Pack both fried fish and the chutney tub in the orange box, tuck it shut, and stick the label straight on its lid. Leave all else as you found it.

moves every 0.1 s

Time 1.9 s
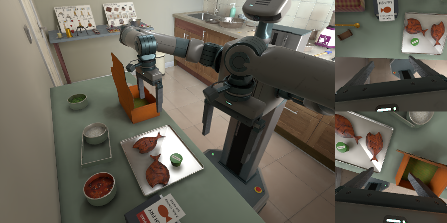C536 R480622430500600500438500578128e452567509 L541603347500600500438500578128e612548303

R501499501 L501499501
B497497499
B491491497
B481482495
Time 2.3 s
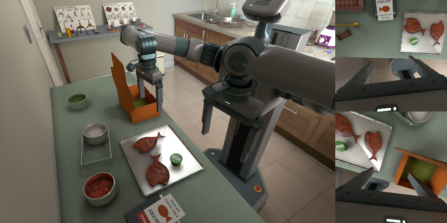C536 R480623433500600501438500579128e453567512 L540603349500600501438500579128e612548305

B471473492
B463465489
B457460487
B454457486
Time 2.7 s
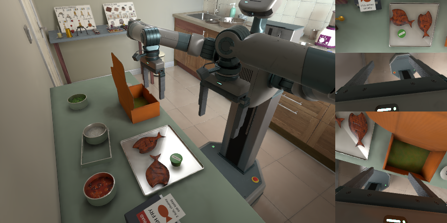C536 R483622460500600500441500581128e457566536 L540602374500600500441500581128e611547324

R500500499 B452455486
B453456486
B455458487
B460463488
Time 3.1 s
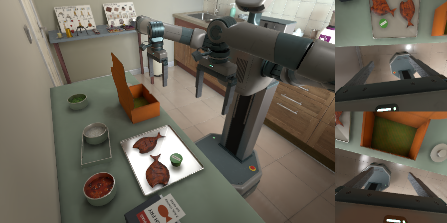C536 R487622491500600500444500583128e465567568 L541602403500600500444500583128e609548351

B467469490
B475477492
B485485495
hold
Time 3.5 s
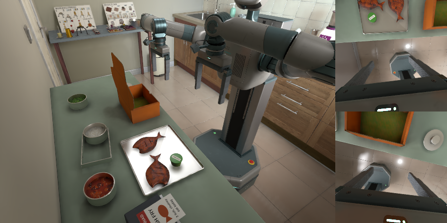C536 R490622506500600500446500584128e469567587 L542602418500600500446500584128e609548366

hold
hold
hold
hold
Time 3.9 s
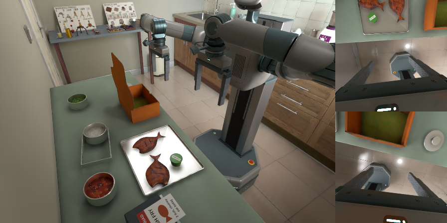C536 R489622505500600500446500584128e469567587 L542603416500600500446500584128e609548366

hold
hold
hold
hold
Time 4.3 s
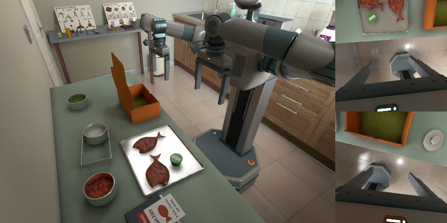C536 R489622505500600500446500584128e469567587 L542603417500600500446500584128e609548366

hold
hold
R491495503500504500493 L496505494499500502494
R479490505500508500480 L489511485498501503483
R462484509500514500500 L480521472497501505500
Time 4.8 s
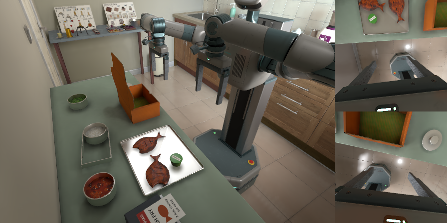C536 R487621506500600500448500586128e470567588 L541604415499600499446500584111e609549366

R450479512500519500466 L473529463496502507488
R441475514500523500500 L468534456495502509500e504526490
R436473516500525501465 L466537452494503510488e504527490
R434472516500525501500 L465537451494503510500e504526491
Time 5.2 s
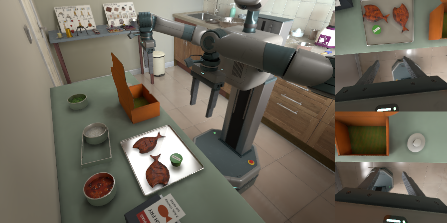C536 R470615510501600500468500595081e471566592 L531614403491600495448500585087e610556363

R434472517500525501486 L464538451494503511488e502527492
R434472517500525501500e503483497 L464538450494502510500
R434472517501526501486e504478494 L464538451494502511489
R433471516501526502500e502478487 L464537451493502510500
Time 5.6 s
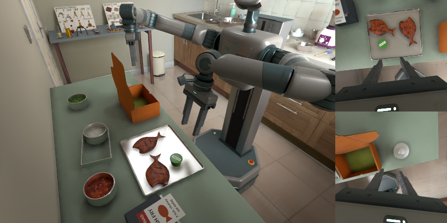C536 R452607514502600500491500600054e472562593 L521624389482598491450499587064e611564360

R433471516500526502487e501478482 L466536453494502510495
R434471515500525502500e500480477 L471530460494502509500
R436473516500524501494e500478473 L478523469496502507500
R446476514501521501500e499481470 L486513481
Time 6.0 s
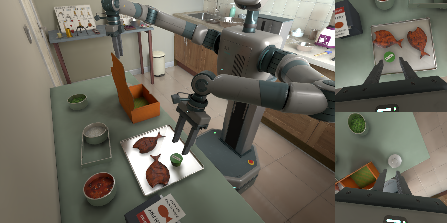C536 R429598519501600500522500598034e473555588 L510636374472595485452500588059e610571359

R458481511501516502500e499485474 L493506490498501503500
R474487507500510502500
R487493503500505502500
hold
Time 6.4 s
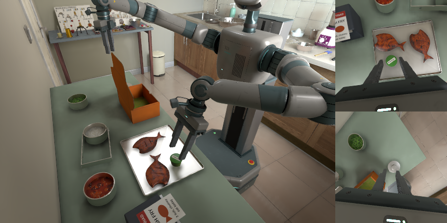C536 R418593522501600500536500593034e473551582 L508638372470594484453500588059e610572359

hold
hold
hold
hold
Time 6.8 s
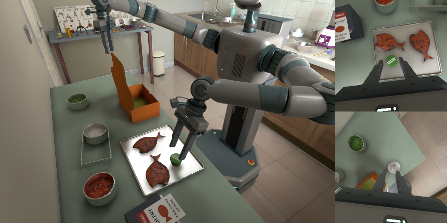C536 R417593522500600500536500593034e473551582 L508638372470594484453500588059e610572359

hold
R502498500 L502498501
hold
R503498500 L502498501
hold
R502498501
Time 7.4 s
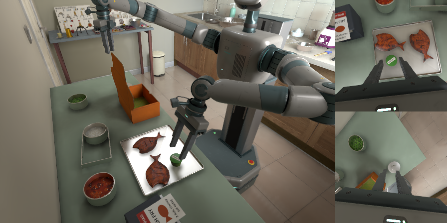C536 R418593522500600500536500593034e473551582 L508637372470594484453500588059e611572359

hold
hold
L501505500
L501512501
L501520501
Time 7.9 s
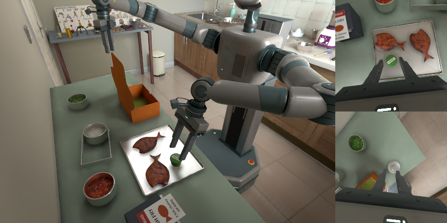C536 R418593522500600500536500593034e473551582 L508639372470594484453500588059e611573359

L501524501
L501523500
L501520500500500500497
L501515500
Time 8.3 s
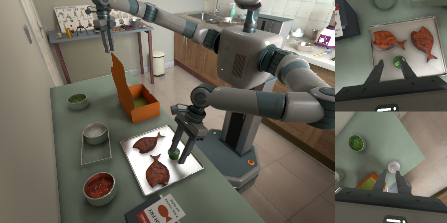C536 R418593522500600500536500593034e473551582 L508645372469594484453499588056e611576358

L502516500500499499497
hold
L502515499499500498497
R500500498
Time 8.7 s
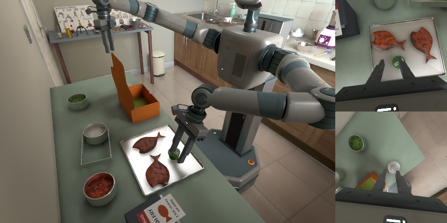C536 R418593522500600500536500593034e473551582 L508645373468593485453498588050e611577358

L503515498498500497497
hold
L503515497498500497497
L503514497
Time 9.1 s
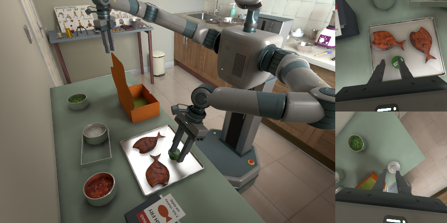C536 R418593522500600500536500593034e473551582 L508645373467593485453498588044e611577358

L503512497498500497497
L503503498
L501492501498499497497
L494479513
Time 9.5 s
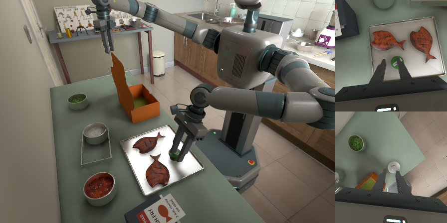C536 R417593522500600500536500593034e473551582 L508645373469594485453499588039e610577358

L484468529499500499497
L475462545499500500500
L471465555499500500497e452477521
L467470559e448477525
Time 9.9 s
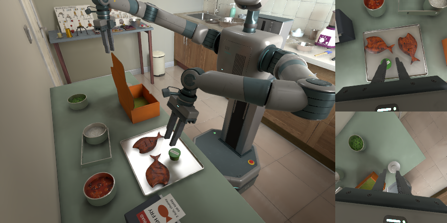C536 R418593522500600500536500593034e473551582 L500634386470594484452500588033e601571362

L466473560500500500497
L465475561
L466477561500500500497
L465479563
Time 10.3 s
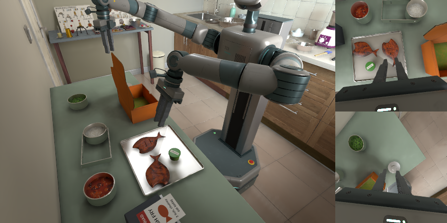C536 R418593522500600500536500593034e473551582 L489626405470594483452500588027e584564371

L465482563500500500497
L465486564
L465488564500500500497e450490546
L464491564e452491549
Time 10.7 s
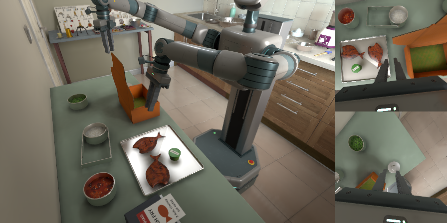C536 R417593522500600500536500593034e473551582 L477622424471594483452501588021e568560384

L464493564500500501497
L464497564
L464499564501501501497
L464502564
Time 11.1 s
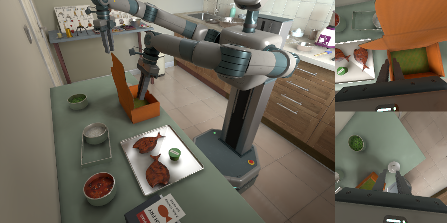C536 R417593522500600500536500593034e473551582 L465621444471594484452501588015e554558400

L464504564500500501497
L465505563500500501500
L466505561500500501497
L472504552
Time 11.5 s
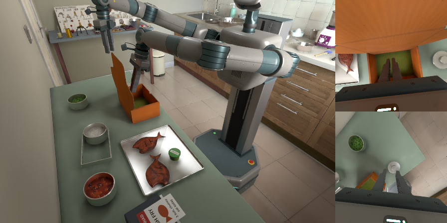C536 R417593522500600500536500593034e473551582 L454623464471594484452501588007e542560419

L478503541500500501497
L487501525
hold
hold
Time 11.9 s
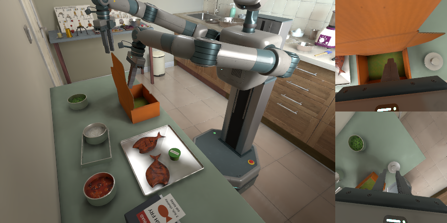C536 R417593522500600500536500593034e473551582 L449624472470594483452501588000e537562431

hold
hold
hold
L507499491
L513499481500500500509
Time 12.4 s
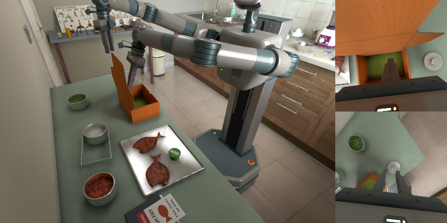C536 R417593522500600500536500593034e473551582 L449624472470594483452500588000e537562431

L523499464
L530499452500500500510
L536499444
L539499441500500500506
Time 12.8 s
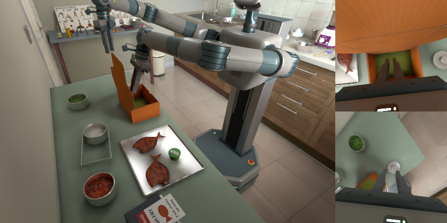C536 R417593522500600500536500593034e473551582 L457624459470594483452500588014e543560416

L540500440
L540501439500500500506
L539503439
L540504438500500499506
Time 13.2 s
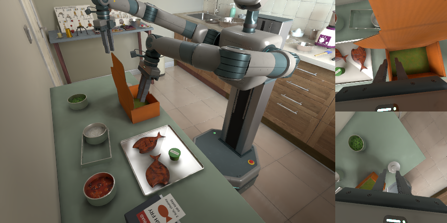C536 R417593522500600500536500593034e473551582 L468624441469594483453500588026e555560397

L540506439
L540507439500500499506
L539509439
L539511439500500500506e549509458
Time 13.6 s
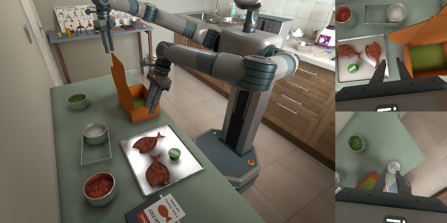C536 R417593522500600500536500593034e473551582 L480627422469594484453500588038e570562382

L539512439
L539513440500500500506
L539514440
L538516441500500499506
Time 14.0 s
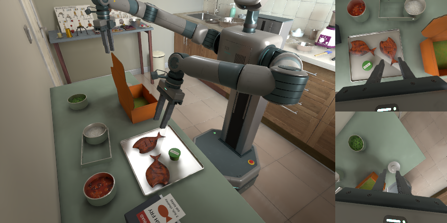C536 R418593522500600500536500593034e473551582 L492631403469594484453500588050e586566370

L538516441
L536516444
L531514452
L525511463
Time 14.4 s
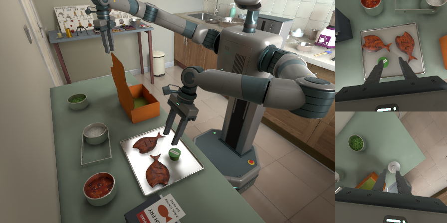C536 R418593522500600500536500593034e473551582 L503636385470594484453500588056e601571362

L516506477
L509503488500500500503
hold
hold
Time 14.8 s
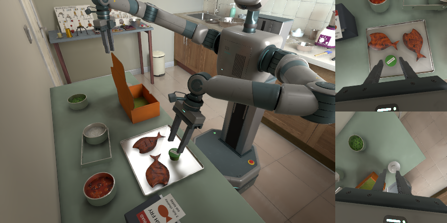C536 R418593522500600500536500593034e473551582 L507638379470594484453500588059e607572360

hold
hold
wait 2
L501509500
L500520500e496508500
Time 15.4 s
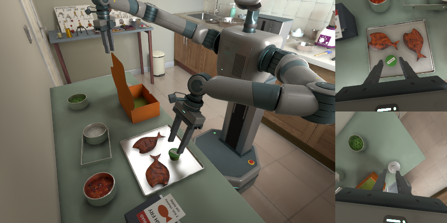C536 R418593522500600500536500593034e473551582 L507639379470594484453500588059e607573360

L500528500
L500529500500500500497
L501522500500500500496
L501515500
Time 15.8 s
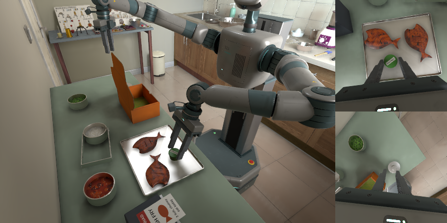C536 R418593522500600500536500593034e473551582 L506647379470594484453500588055e606576360

L501507500500500501497
hold
L501500500500500500497
hold
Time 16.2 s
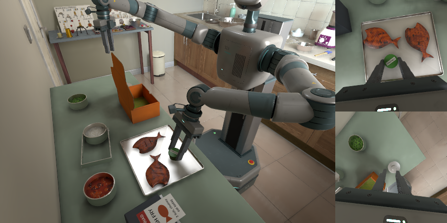C536 R418593522500600500536500593034e473551582 L507649379470594484453500588049e606577359

L501499500500500500497
hold
hold
L501489502
L499478504
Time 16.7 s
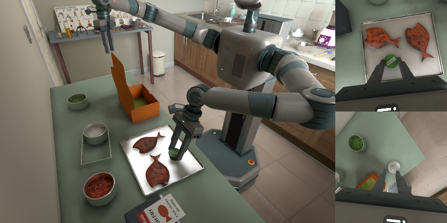C536 R418593522500600500536500593034e473551582 L507649379470594484453500588048e606577359

L492467515
L484461527
L476463540
L471466549e455477522
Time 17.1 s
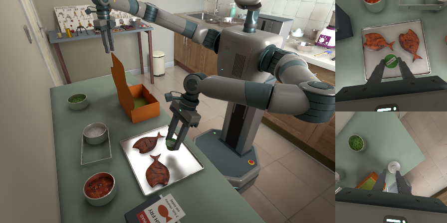C536 R418593522500600500536500593034e473551582 L503638385470594484453500588048e601572362

L468470554
L467472556
L467474556
L467476557
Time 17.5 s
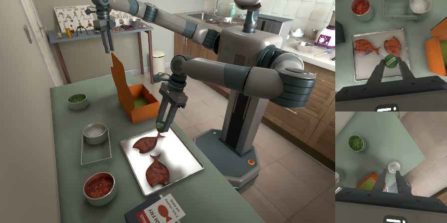C536 R417593522500600500536500593034e473551582 L493630400470594484453500588048e586565370

L466478558
L466481559
L465485559
L465487559e452489546
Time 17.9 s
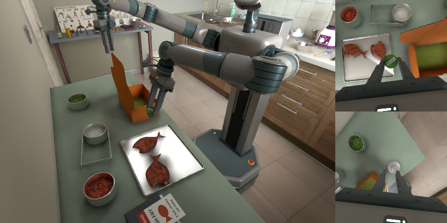C536 R417593522500600500536500593034e473551582 L481623420470594484453500588048e571561382

L465490560
L465493560
L465496560500500501500
L465499560
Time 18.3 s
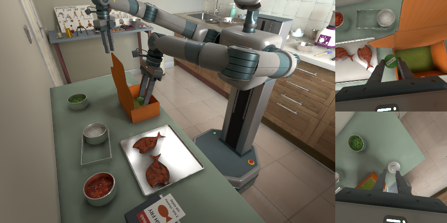C536 R417593522500600500536500593034e473551582 L471621436470594484453500588048e557558397

L464501560
L465503560
L465504559
L467504556
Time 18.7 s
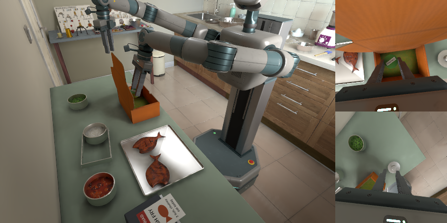C536 R417593522500600500536500593034e473551582 L459622455470594484453500588048e545559415

L472504548
L479503537
L488501523
L495500511
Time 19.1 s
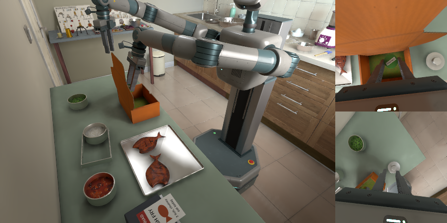C536 R417593522500600500536500593034e473551582 L450624470470594484453500588048e538561429

L499499504
hold
hold
hold
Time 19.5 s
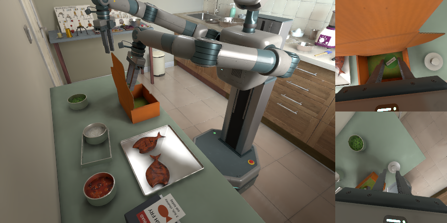C536 R418593522500600500536500593034e473551582 L449624471470594484453500588048e537561430

L499509501
L496521501
L493535502
L491544502
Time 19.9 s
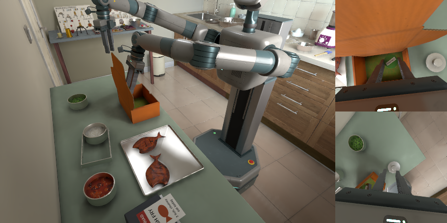C536 R418593522500600500536500593034e473551582 L447630472470594484453500588048e536565431

L493548502
L496549501
L498541500
L500532500500500500510
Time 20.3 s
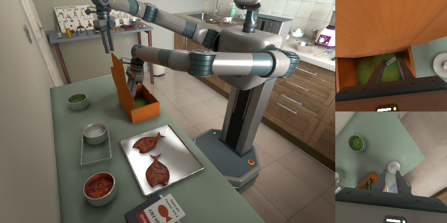C536 R417593522500600500536500593034e473551582 L445645472470594484453500588049e534574433

L501519500
hold
hold
hold
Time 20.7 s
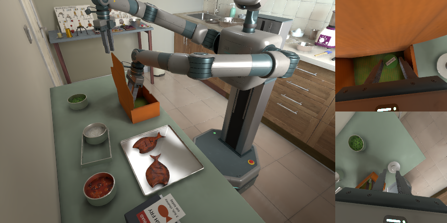C536 R417593522500600500536500593034e473551582 L445649472470594484453500588058e534576433

hold
hold
hold
L502499499
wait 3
L502488500
L502476500
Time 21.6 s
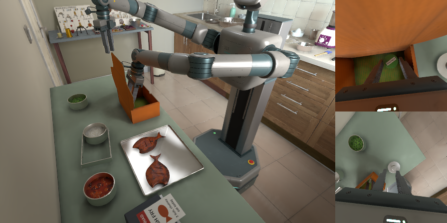C536 R417593522500600500536500593034e473551582 L445648472470594484453500588058e534576432

L502457500
L503445498500500500503
L508441493501499500500
L517446485501498499506
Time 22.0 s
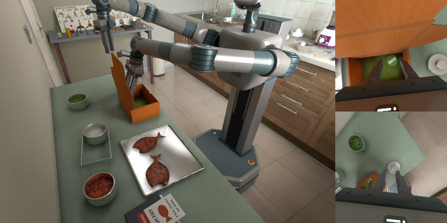C536 R417593522500600500536500593034e473551582 L446632471470594484452500588064e535568432

L530459473502498498500
L540473462503497496504
L549484454504497495500
L552490451504496495504
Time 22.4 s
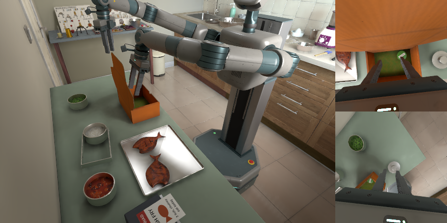C536 R417593522500600500536500593034e473551582 L458624460474595486450499587072e542561420

L554493450504496495500
L554495450504496494504
L552497448504496494500
L549499445505495493506
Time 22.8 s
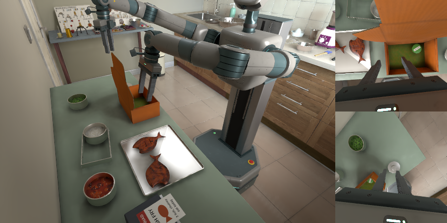C536 R418593522500600500536500593034e473551582 L474622445479597489446498584082e553560401

L543504440505495493500
L536508437505494493506
L525514435505494492500
L515519435504494492505
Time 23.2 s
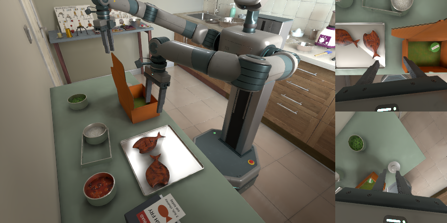C536 R418593522500600500536500593034e473551582 L483624428486599493442497581088e565563386

L503524436504494492500
L493528438504494493505
L486531440504495493500
L481531444503495494500
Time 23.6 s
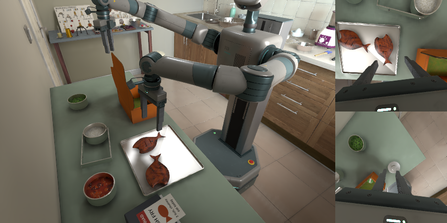C536 R417593522500600500536500593034e473551582 L482634406496600498436499577098e567570382

L482527454502496495500
L485521465502497496500
L491512478501498498500
L496506489500499499503
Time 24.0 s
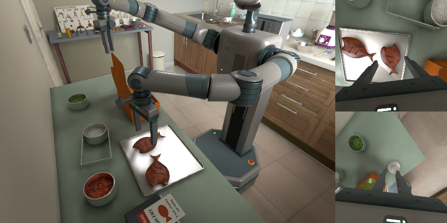C536 R417593522500600500536500593034e473551582 L477640396500600501434500575098e562575386

hold
hold
hold
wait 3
L501509500500500501500
